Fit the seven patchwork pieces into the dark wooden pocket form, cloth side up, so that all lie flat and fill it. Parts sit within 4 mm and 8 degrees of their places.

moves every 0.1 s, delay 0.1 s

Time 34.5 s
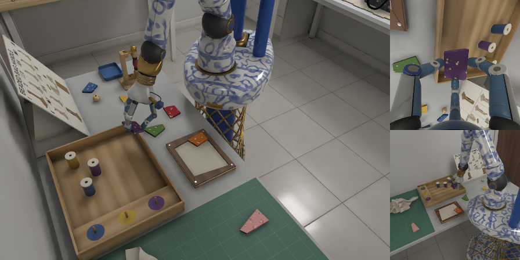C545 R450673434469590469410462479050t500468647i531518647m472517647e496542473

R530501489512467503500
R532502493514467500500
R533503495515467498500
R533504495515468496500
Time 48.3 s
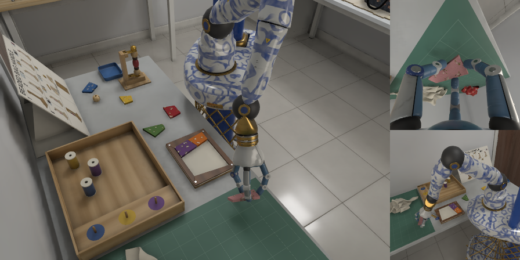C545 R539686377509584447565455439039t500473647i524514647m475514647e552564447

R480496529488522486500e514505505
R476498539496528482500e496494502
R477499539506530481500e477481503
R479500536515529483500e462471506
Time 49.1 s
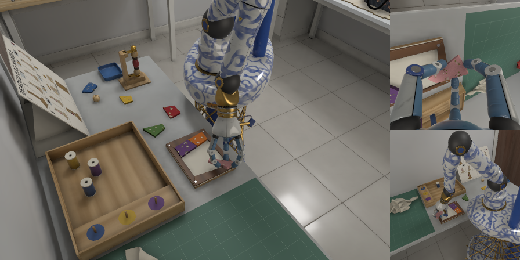C545 R523684407501592461483462409039t500473647i524514647m475514647e536551455

R489501519520516497500
R487501520523520498500e426500497
R485502522526525499500e439508494
R489505522523525499500e463512490
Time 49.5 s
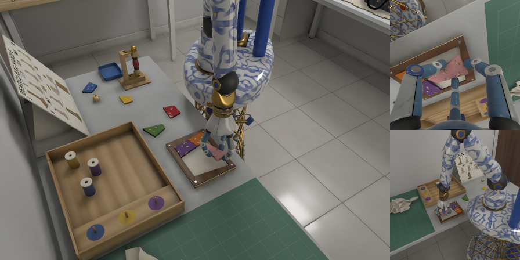C545 R517685417496600492455491411039t500473647i524514647m475515647e511550454

R492508519517521500500
R494509513509514500500
R495509507504509501500
R497505503
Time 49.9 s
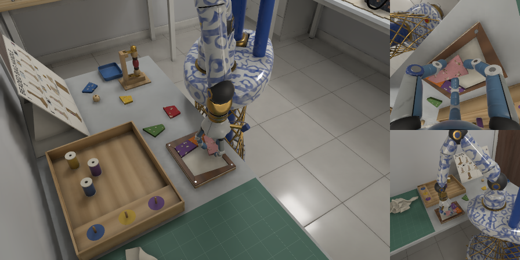C545 R514689423496600509435504424039t500473647i524514647m475515647e507553450

R500502501501501500500
hold
hold
hold
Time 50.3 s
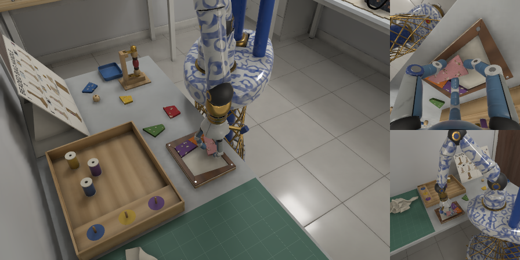C545 R514690423496599510435505425039t500473647i524514647m475515647e506554450

R500503499500499500500
R500507499499499500500
R500509499
R500508499
R500506500
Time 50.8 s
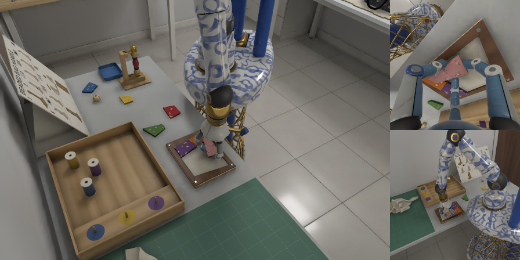C545 R514693423496600509435504424039t500473647i524514647m475515647e507556447

R500503500
hold
R500500500
hold
hold
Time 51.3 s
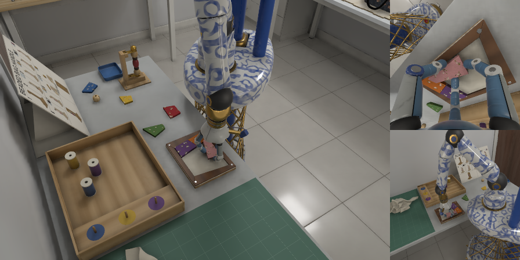C545 R514694423496600509435504424039t500473647i524514647m475515647e507557447

hold
Rt500502500i499500500m502498499
Rt500501500i499500500m501500500
Rt500499500i501501500m499500500
Rt500498500i502501500m499501500
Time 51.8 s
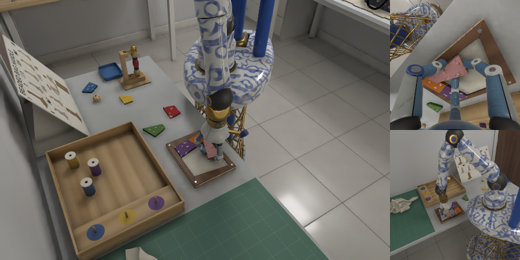C545 R514694423496600509435504424041t500472647i524514647m474515647e507557447

Rt500497500i503501500m498501500
Rt500497500i503501500m497501500
Rt500496500i504502500m497501500
hold
